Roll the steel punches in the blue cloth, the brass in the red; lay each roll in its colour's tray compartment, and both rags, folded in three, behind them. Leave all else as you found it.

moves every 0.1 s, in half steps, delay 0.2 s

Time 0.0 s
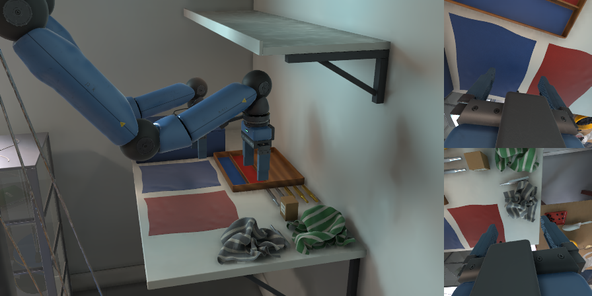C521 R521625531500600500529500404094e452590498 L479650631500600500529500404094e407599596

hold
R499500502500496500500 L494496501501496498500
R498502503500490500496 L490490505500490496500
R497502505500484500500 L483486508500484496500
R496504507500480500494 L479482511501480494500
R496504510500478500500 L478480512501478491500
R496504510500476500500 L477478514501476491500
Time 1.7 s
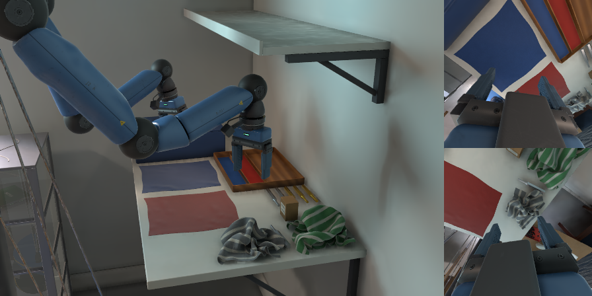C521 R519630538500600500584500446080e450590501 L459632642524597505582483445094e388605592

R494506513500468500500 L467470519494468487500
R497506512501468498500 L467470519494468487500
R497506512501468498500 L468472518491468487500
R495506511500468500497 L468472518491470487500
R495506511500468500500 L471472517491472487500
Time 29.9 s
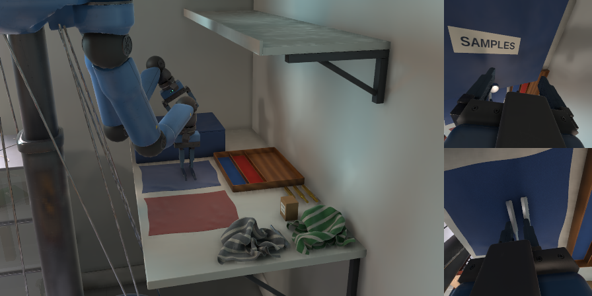C521 R466670652497600499598503522024e445619576 L464636710549587511585450519094e406631645

hold
hold
R501506506500500500517
R501512510500500500534
R503514511
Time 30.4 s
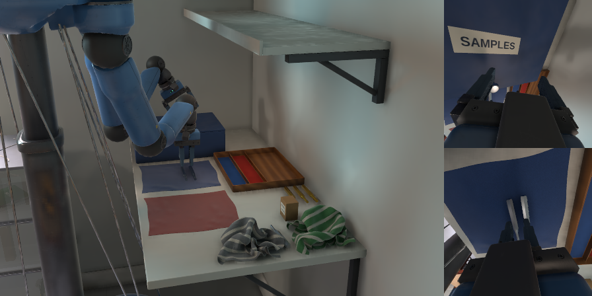C521 R466670652497600499598504522024e445618576 L464636710549587511585450519094e406631645

R502516508
R502522504
R500526500
R500524500
R498518499500500500494
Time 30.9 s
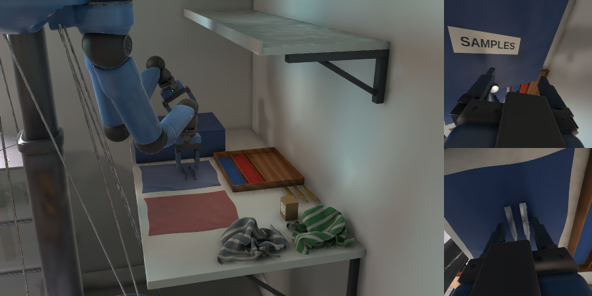C521 R467677654497600499598504522058e445617578 L464636710549587511585450519094e406631645

R500510500
R500506500
R500500500
R500496500
R498496499500500500494
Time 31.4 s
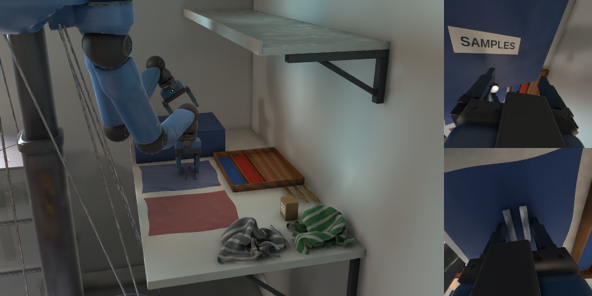C521 R467679654497600499598504522052e445617578 L464636710549587511585450519094e406631645

R498496499
R500496500500500500494
R500496500
R500496500500500500494
hold
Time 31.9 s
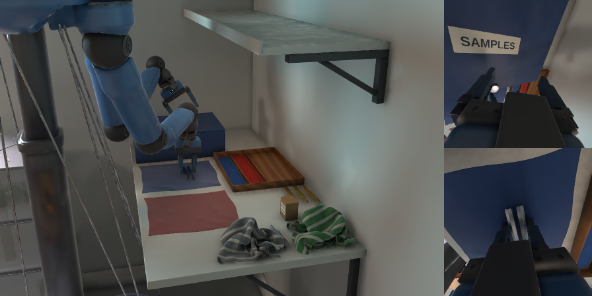C521 R467678654497600499598504522034e445617578 L464636710549587511585450519094e406631645

R501500498500500500496
R501500498500500500504
hold
R500498500
hold
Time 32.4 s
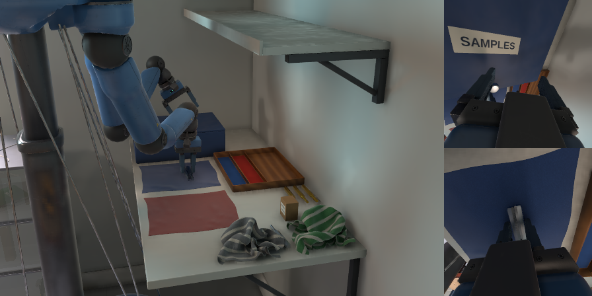C521 R467678654497600499598504522030e445617578 L464636710549587511585450519094e406631645

hold
hold
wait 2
R500496500
R499486497
R501474494
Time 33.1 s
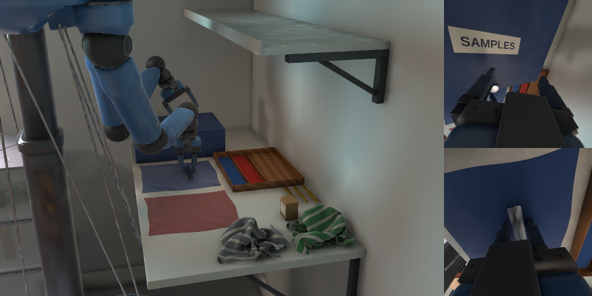C521 R467677654497600499598504522038e445617578 L464636710549587511585450519094e406631645

R503470492
R503470495
R502480497
hold
hold
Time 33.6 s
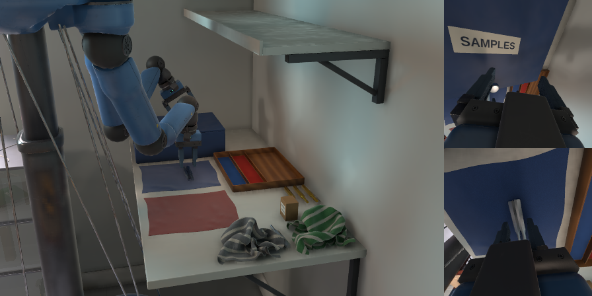C521 R468670652497600499598504522038e446618577 L464636710549587511585450519094e406631645

hold
R504494493501510498500
R510488485499518497500
R514484478499524497500
R519484474499528497500
R520486472500530496500
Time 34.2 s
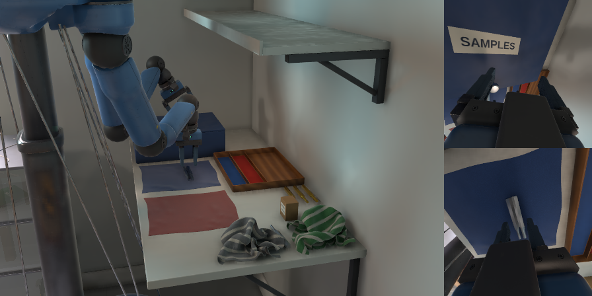C521 R469668650498600499599502510038e446619575 L464636710549587511585450519094e406631645

R521488471500532496500
R521492471499530497500
R522492469501530498500
R524494465502530497500
R527496465500530496497
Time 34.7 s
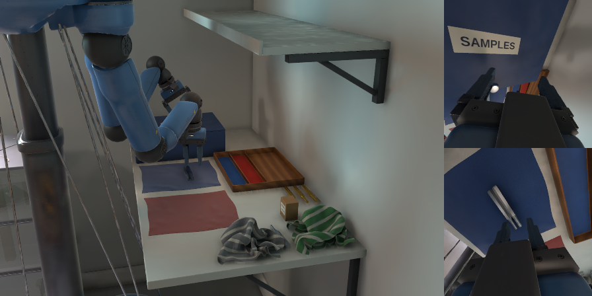C521 R475665643501600500599499484038e446622569 L464636710549587511585450519094e406631645

R528496463500530496497
R528494463502532497500
R532494461501532498500
R533496459501532498500
R534496457502534497500
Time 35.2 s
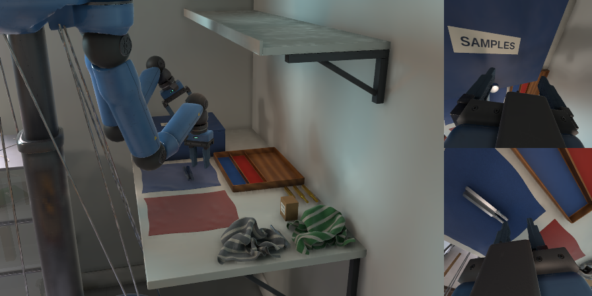C521 R482664632504600501589497455035e446625562 L464636710549587511585450519094e406631645

R535496456502536497500
R535496456502534497500
R536498454502534497500
R539498453502536497500
R537498452503536499497
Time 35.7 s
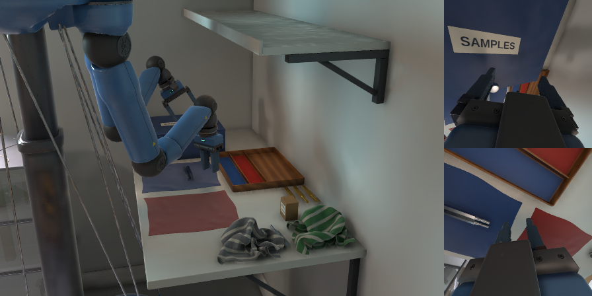C521 R492663621507600501570496429035e447627554 L464636710549587511585450519094e406631645

R537498452503536499500
R537498452503536499500
R538498451503536499500
R538498451503536499500
R538500451503536499500
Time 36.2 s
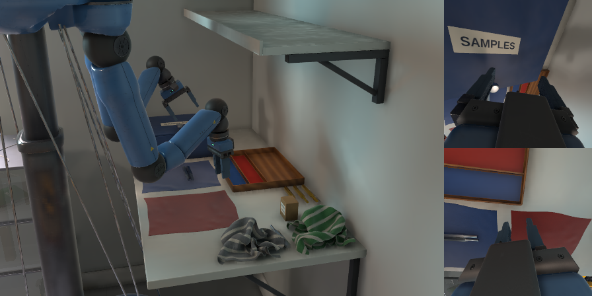C521 R503663606508600502539499408032e447629549 L464636710549587511585450519094e406631645

R536500450503536499500
R536500450502536501500
R535500451502536501500
R534500453502536501500
R534500453502534501500
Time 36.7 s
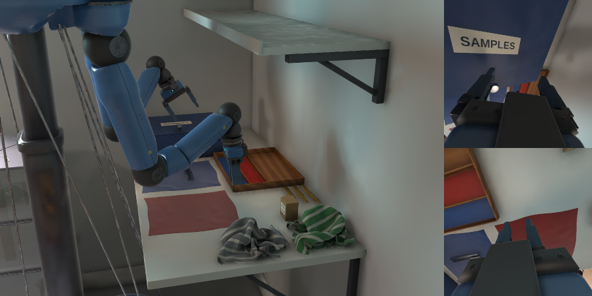C521 R514663592508600502505501400032e449629545 L464636710549587511585450519094e406631645

R532498452502534501500
R530498453502534501497
R529500454502534501500
R529500454502534501500
R528500456502532501500
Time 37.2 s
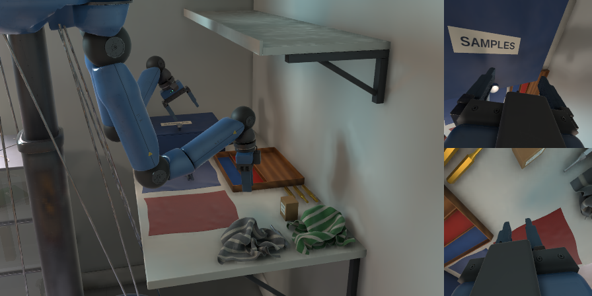C521 R522662581507600501475503403031e452629542 L464636710549587511585450519094e406631645

R525500457501532503500
R522498457501532503500
R521498459502532501500
R517500461500530500500
R514500462499528502500
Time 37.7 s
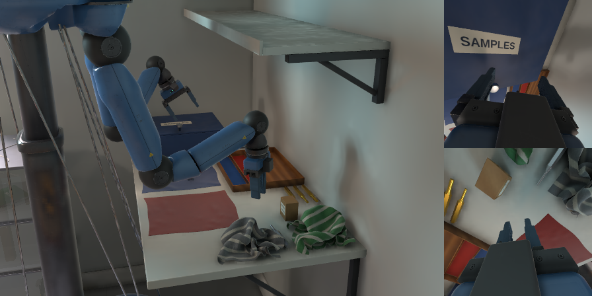C521 R529662568505600501446504416029e455628540 L464636710549587511585450519094e406631645

R514500462501528503500
R514500462501528503497
R512500462501526503500
R512500462499524502500
R512500462499524502500
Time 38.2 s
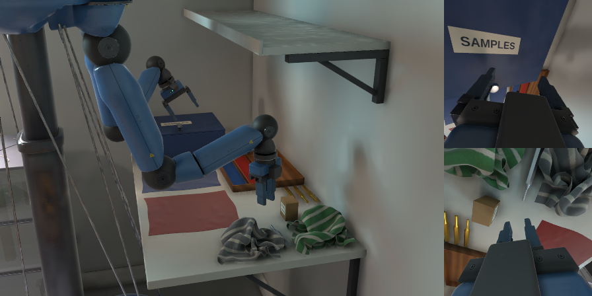C521 R533663557503600501424503435026e457628537 L464636710549587511585450519094e406631645

R512498462499522502500
R511498464499520502500
R511500464500520500500
R510500466500520500500
R507500469501518503500
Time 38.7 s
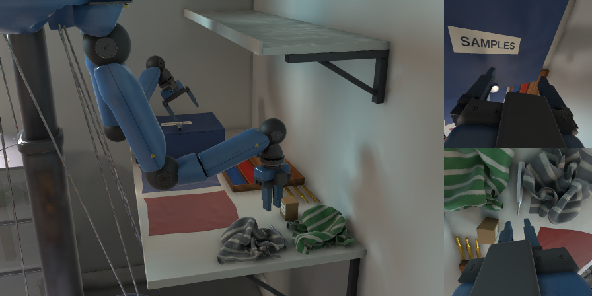C521 R536663548502600500413501451026e460627535 L464636710549587511585450519094e406631645

R507500474499516502500
R508500476499514502497
R506498480500512500500
R504498486500510500500
R501500491
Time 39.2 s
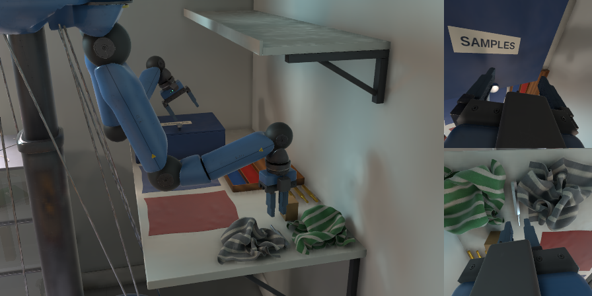C521 R538663540500600500406500465026e462626533 L464636710549587511585450519094e406631645

hold
hold
hold
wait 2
R500510500
R503522499
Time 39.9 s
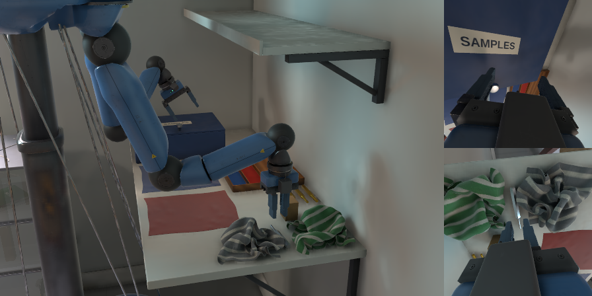C521 R539663538500600500405500468023e462626533 L464636710549587511585450519094e406631645

R504530498500502500500
R502534497
R502534497
R504530498
R501526498
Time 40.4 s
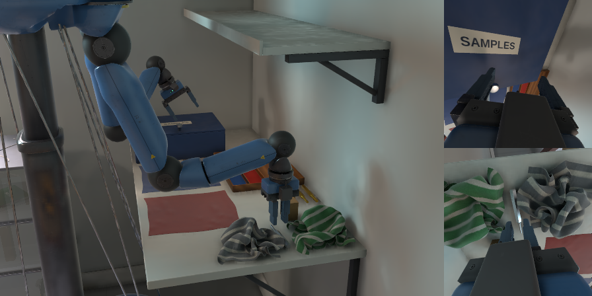C521 R539670538500600500405500469023e461627533 L465636710549587511585450519094e406631645

R500522500
R500520500
R500518500
R500514500
R500508500
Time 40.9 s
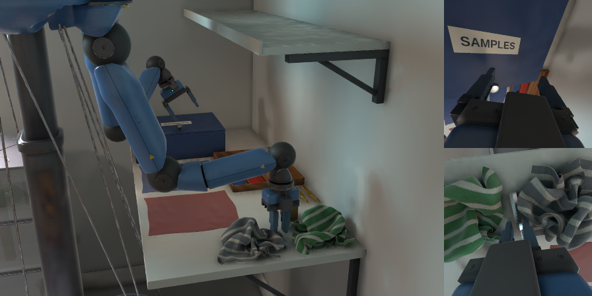C521 R540677538500600500405500469023e460627533 L464636710549587511585450519094e406631645

hold
hold
R500500500500500500493
hold
hold
hold
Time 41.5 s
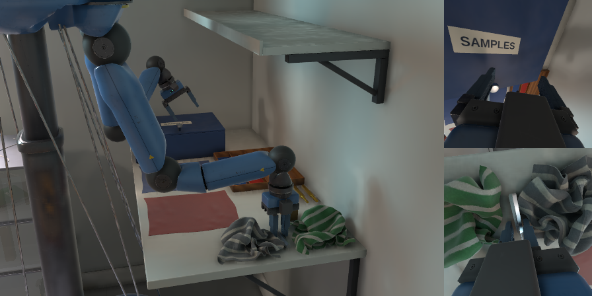C521 R540678538500600500405500469023e460627533 L464636710549587511585450519094e406631645

R500500500500500500493
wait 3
R500500500500500500494
hold
hold
R498490503
R497480505
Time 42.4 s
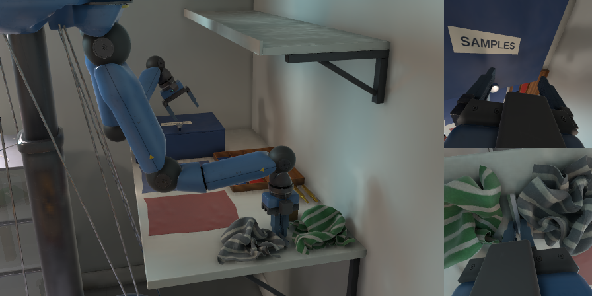C521 R540678538500600500405500469013e460627533 L464636710549587511585450519094e406631645

R497472505
R496468507
R496470510
R495474511500498500500
R493478515
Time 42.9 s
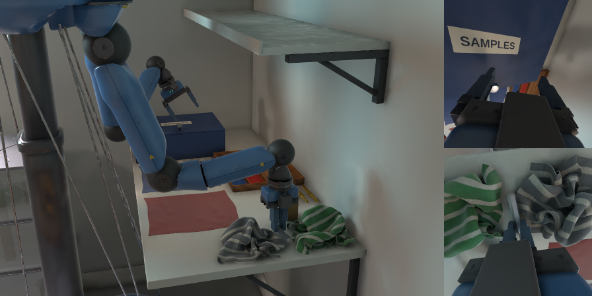C521 R539672540500600500405500469013e460627533 L464636710549587511585450519094e406631645

R489482521500496500500
R488484530500492500500
R484484537500490500500
R481486542500488500500
R479488546501486498500
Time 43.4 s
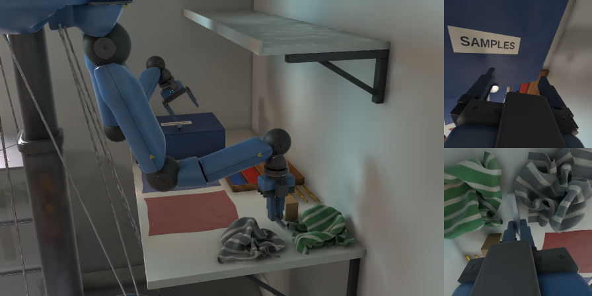C521 R536667547500600500407500464013e459627535 L465636710549587511585450519094e406631645

R478488550501482498500
R477490552500480500500
R478492550500478500500
R476496549501476498500
R476498546501474498500
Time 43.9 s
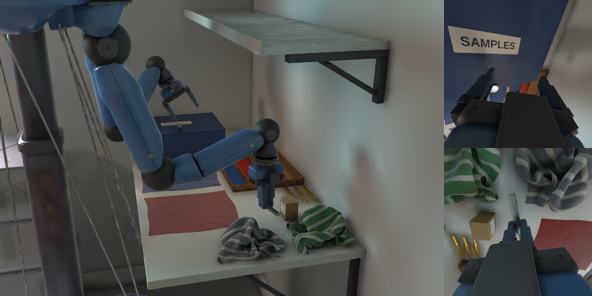C521 R530664560501600500414501448013e456628538 L464636710549587511585450519094e406631645

R477498544499472497500
R476498546499470497500
R473498547500468500500
R473500547500466500500
R472500549499464497500
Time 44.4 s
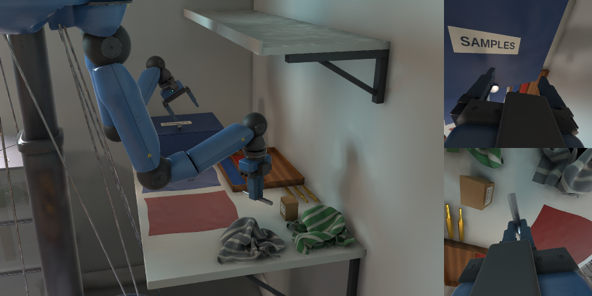C521 R523664573503600500432502427013e452629541 L464636710549587511585450519094e406631645

R469500549499464497500
R469498549500464500500
R470498547500464500500
R470498547498464499500
R469500546498464499500
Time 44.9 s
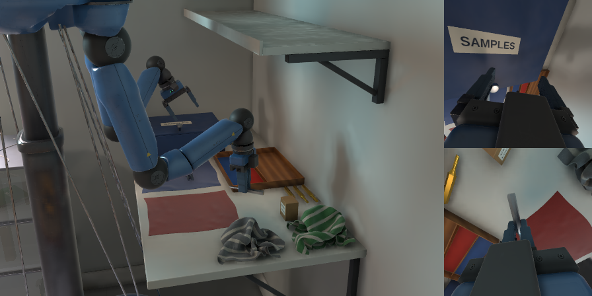C521 R516664585504600501458502409013e449629543 L464636710549587511585450519094e406631645

R469500546498464499500
R469498546498464499500
R470498545500464500500
R470500545500464500500
R470500545498464499500
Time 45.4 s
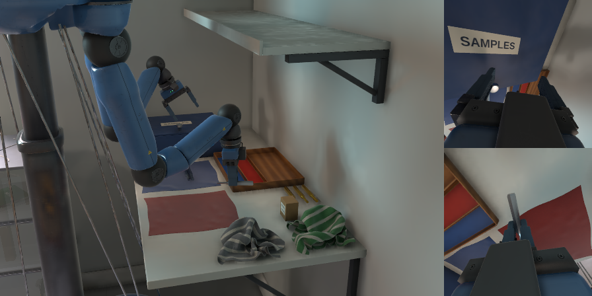C521 R506664599505600500495501400013e448629546 L464636710549587511585450519094e406631645

R469498542497462501500
R470498540499462502500
R470500540499464502500
R471500543499464502500
R469502542499464502500
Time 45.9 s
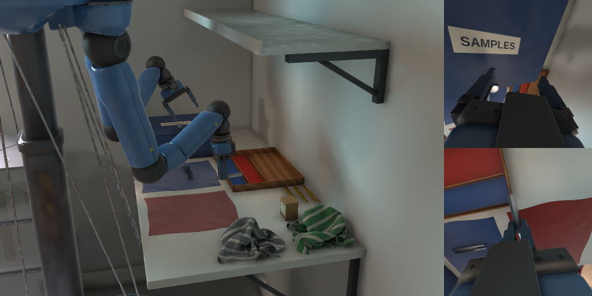C521 R498664611505600500530499405013e447628551 L464636710549587511585450519094e406631645

R470502540499464502500
R471500539499464502500
R471502539499464502500
R471502539499464502500
R472502537499464502500
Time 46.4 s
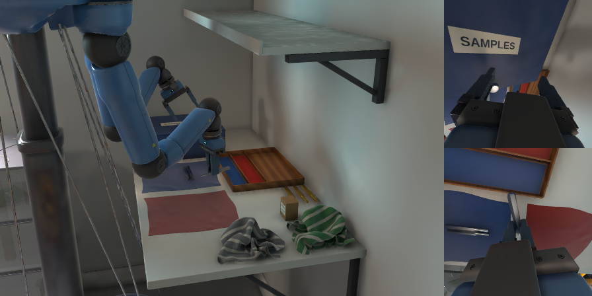C521 R490665622503600500561498421013e447627556 L464636710549587511585450519094e406631645

R472502537499464502500
R472504537499464502500
R473504535500464504500
R474504533500464504500
R475504532501464503500
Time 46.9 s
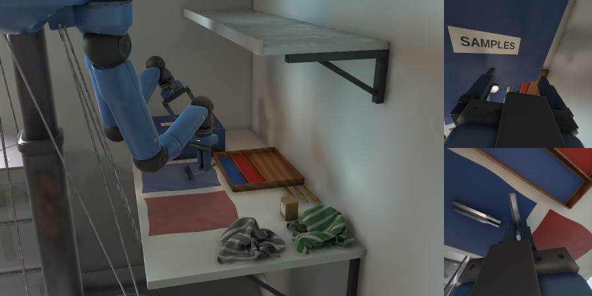C521 R483666631501600499582499443013e447625563 L464636710549587511585450519094e406631645

R475504529501464503500
R475504529501464503500
R479504527500466500500
R481506523500468500500
R483504520502470501500
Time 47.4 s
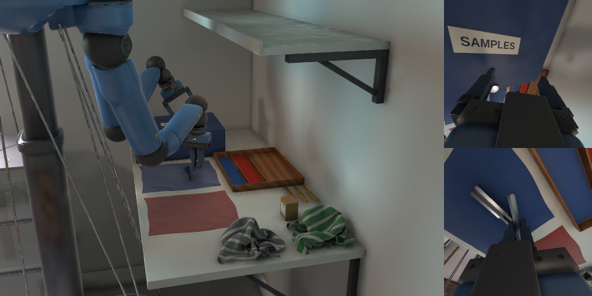C521 R476668640499600499597501475013e446622568 L464636710549587511585450519094e406631645

R484506518502472501500
R485508517500472500500
R486508515500476500500
R486510515502478501500
R487510513502480501500
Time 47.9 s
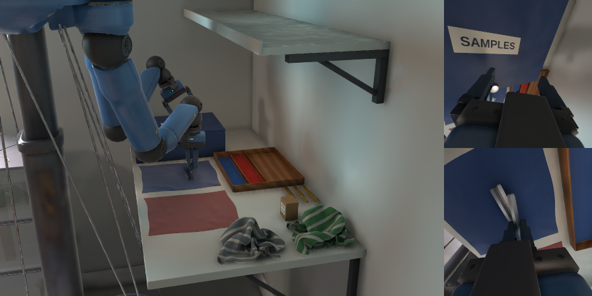C521 R471670645499600499600501503013e445621571 L464636710549587511585450519094e406631645

R489510510500482500500
R492508509500484500500
R493506507500488500500
hold
hold
